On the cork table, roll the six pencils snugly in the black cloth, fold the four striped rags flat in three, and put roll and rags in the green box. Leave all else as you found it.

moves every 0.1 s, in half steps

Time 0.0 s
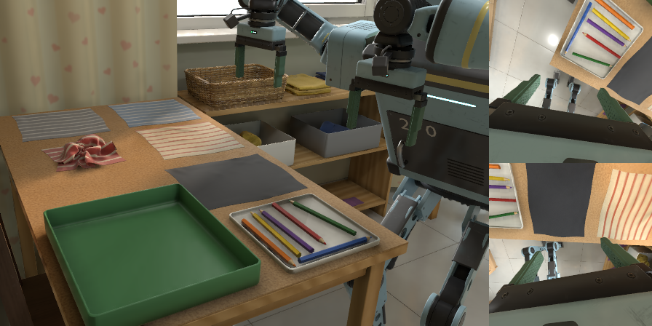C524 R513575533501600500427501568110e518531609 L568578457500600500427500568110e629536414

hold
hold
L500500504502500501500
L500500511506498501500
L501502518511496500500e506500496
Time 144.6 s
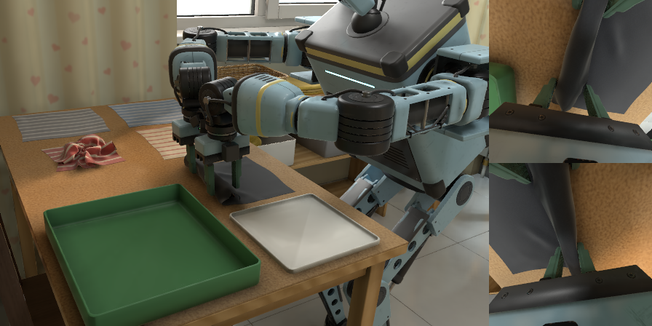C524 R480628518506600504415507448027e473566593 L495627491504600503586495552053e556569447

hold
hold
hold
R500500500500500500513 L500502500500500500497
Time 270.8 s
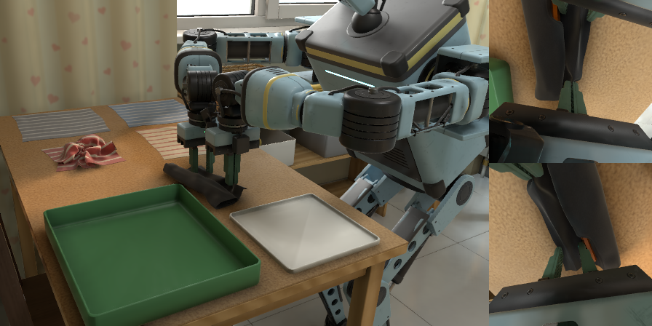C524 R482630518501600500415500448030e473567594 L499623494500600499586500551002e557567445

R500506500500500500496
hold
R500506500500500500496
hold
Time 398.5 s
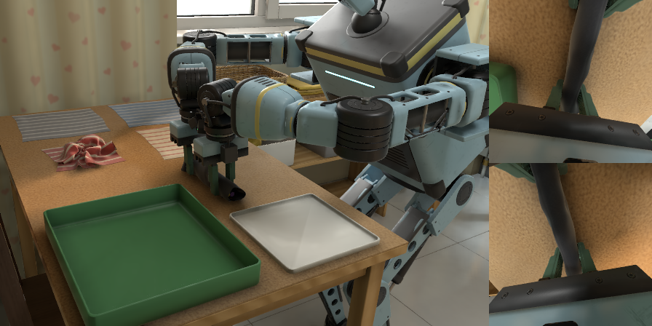C524 R479628516505600502415505448032e473568593 L494627491504600502585496552032e556572447

R500500500498502505500 L500500500498502505500
R500498500498500504490 L500498500498500504500
R502498501498500504507 L502500501498500504508
hold
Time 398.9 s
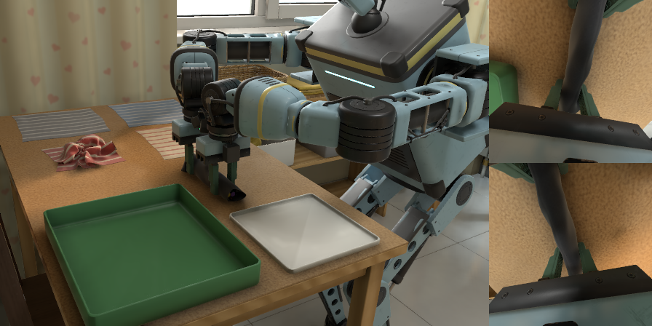C524 R479628517502600501415502448030e473568593 L494627491501600501586499552031e556572446

R500500500497500501507 L500500500497500501506
L500500500497500501500
R500500500499500502500 L499500502499500502500
L500500500
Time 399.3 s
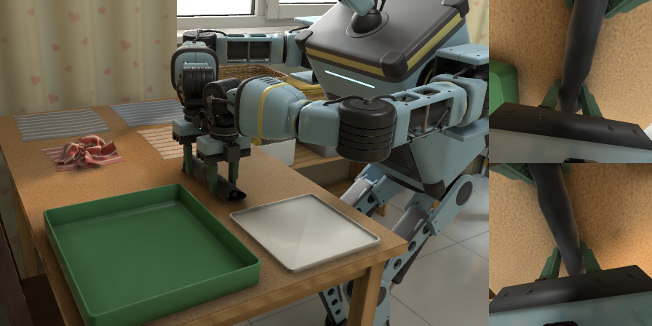C524 R479628516501600499414500448037e473568594 L494627491500600499586500552037e556571446

R500500500499500502503 L500500500499500502503
hold
hold
hold
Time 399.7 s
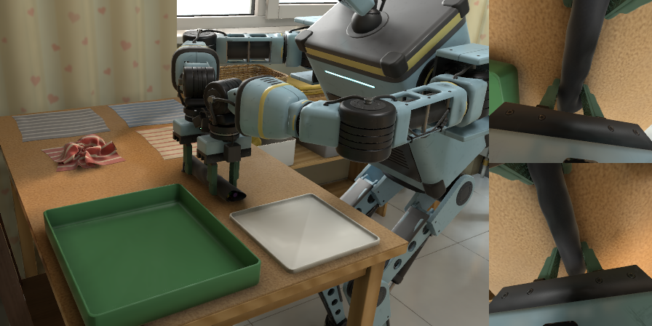C524 R479628517500600499414500448040e473568594 L495627491499600499586501552040e557571446

hold
hold
hold
hold
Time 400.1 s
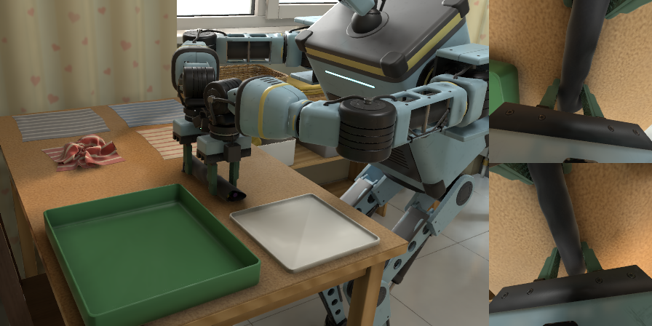C524 R479628517500600499414500448040e473568594 L494627491499600499586501552040e557571446

hold
hold
hold
hold
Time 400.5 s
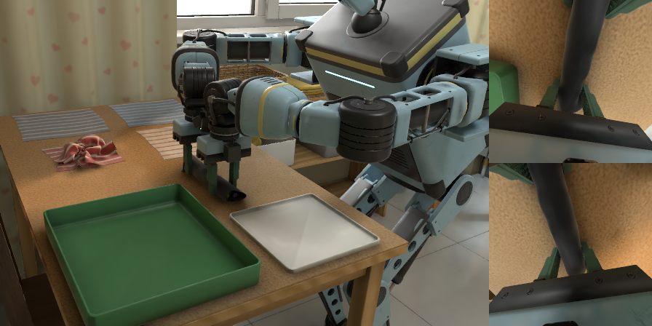C524 R479628517500600499414500448040e473568594 L494627491499600499586501552040e557571446

hold
hold
R502500501500500500508 L502500501500500500508
hold
hold
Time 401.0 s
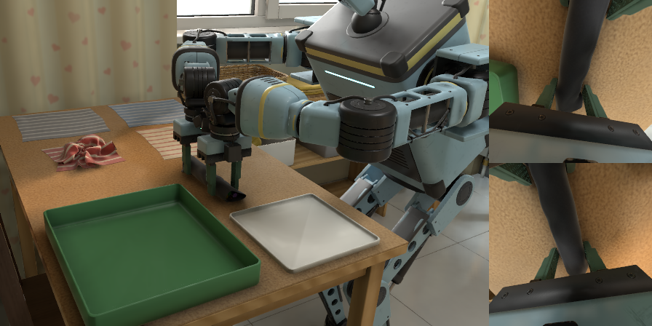C524 R479628517500600499414500448048e473568594 L495627491499600499586501552048e557571446

hold
R500500500500500500506 L500500500500500500506
L500498500
R502498501500500500504 L502498501500500500504
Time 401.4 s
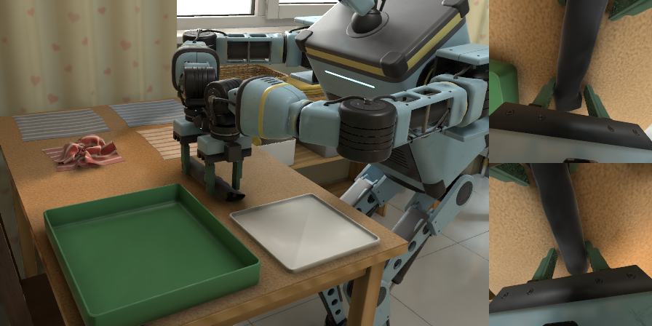C524 R479628517500600499414500448054e473568594 L495627491499600499586501552054e557571446

R502496501 L502496501
R502496501 L502496501
R501492503e499488502 L502492501
R501486503500500500504 L502486501500500500504
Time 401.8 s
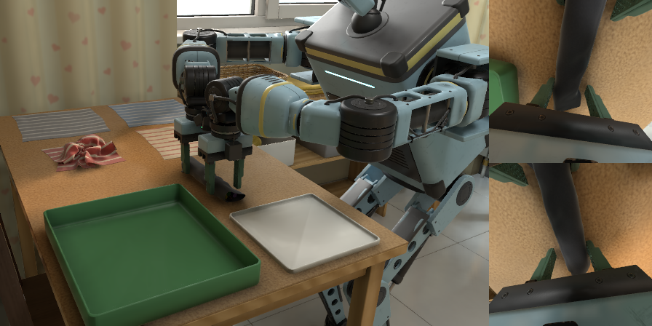C524 R480627517500600499414500448058e473567595 L495626491499600499586501552058e557571445

R502478501 L502478501
R504472502 L502472501
R504470502 L504470502e501478498
R504468502 L505468504
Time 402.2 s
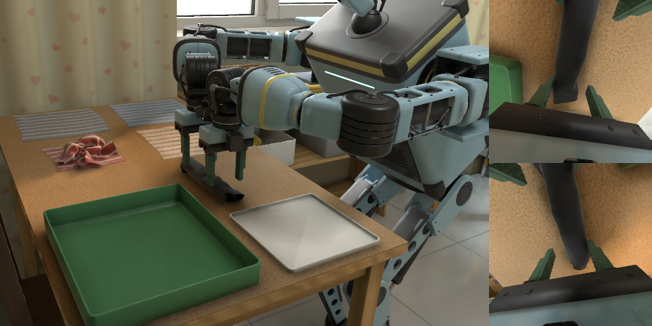C524 R480621517500600499414499448062e473564595 L496620491499600499586501552062e557568445

R508466506 L508466506
R516464509 L514466508
R521464511 L521464511
R524464515 L524462515
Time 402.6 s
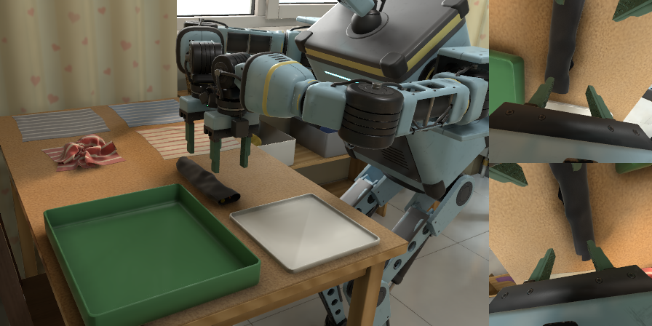C524 R483613519500600499414499448062e473561596 L499613493499600499586501552062e557564444

R522470514 L522470514
R517480512 L518478510
R508490506
R502496501 L502498501
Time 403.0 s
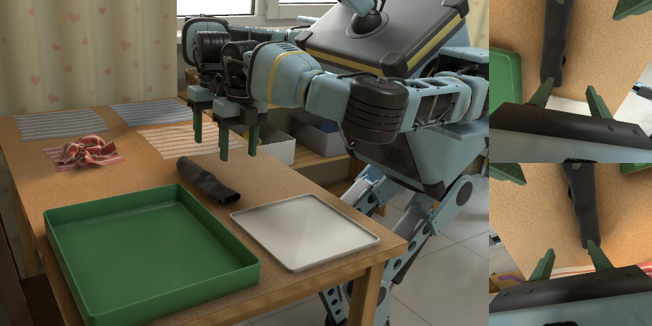C524 R487609521500600499414499448062e473558598 L502608495499600499586501552062e558562443

hold
hold
hold
hold
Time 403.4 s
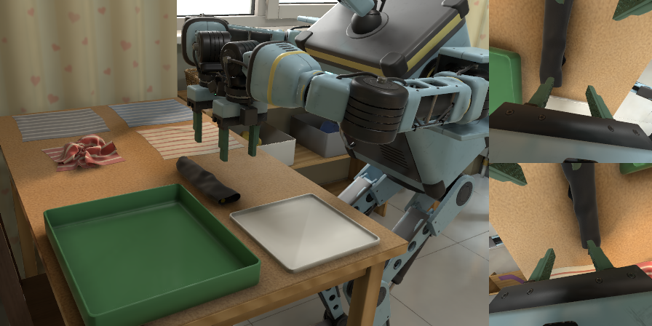C524 R487609521500600499414500448062e473558598 L502608495499600499586501552062e558562444

hold
B501497496
B501492489
B502485481
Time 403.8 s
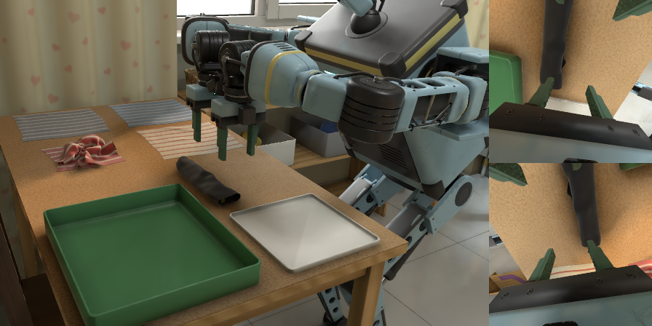C524 R486609524500600499414500449062e473558601 L501608498499600499586501551062e556562445

B503479473
B504474467
B505470461
B505467458
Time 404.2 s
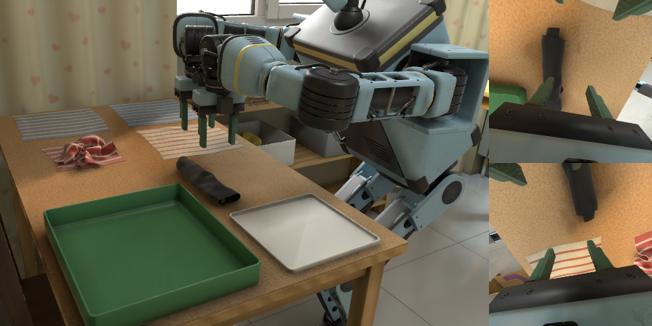C524 R477609541500600499410500457062e470558622 L490608514499600499590501543062e538562459

B505465456
B505465455
B505466456
B504468459
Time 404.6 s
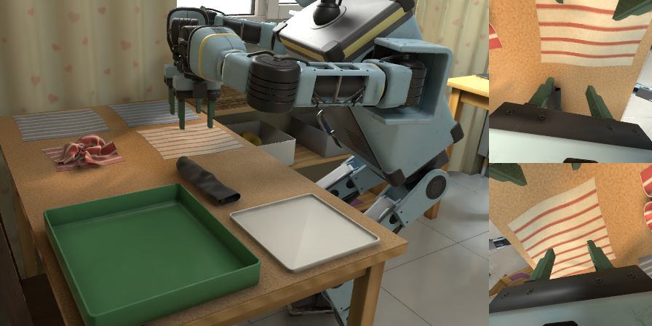C524 R465609574500600499404500471062e470558652 L473608545499600499596501529062e515562481

B504472463
B504476469
B503482476
B502488484
